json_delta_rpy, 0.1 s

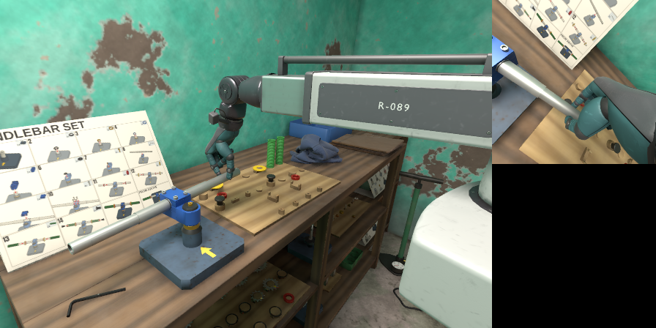R 612 186 122, -37 -11 -92, 88 27 -39, 1, tips 15 34 121, 16 66 123, 7 33 70, -8 28 64, -17 30 56. Base. Camera -15 545 433, 77 -53 -36, -56 -83 2

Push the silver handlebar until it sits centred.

{"arm": {"position": {"x": -1.0, "y": -0.8, "z": -0.9}, "rotation": {"roll": 0.1, "pitch": -0.3, "yaw": -0.6}, "grip": 0.00}}
